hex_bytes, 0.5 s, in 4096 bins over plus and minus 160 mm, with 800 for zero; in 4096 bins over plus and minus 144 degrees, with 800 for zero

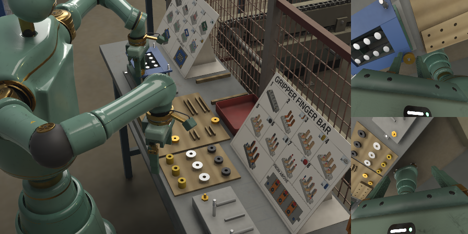R -56 822 907, -1 100 0, -26 -1 -97, 110. L -156 922 1494, 1 100 -1, -27 0 -96, 37. Base. Camera 1041, -1 61 79, 100 2 0

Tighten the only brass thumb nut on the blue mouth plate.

80080080080080080000080A7F98027FE7FF530AAB800800800
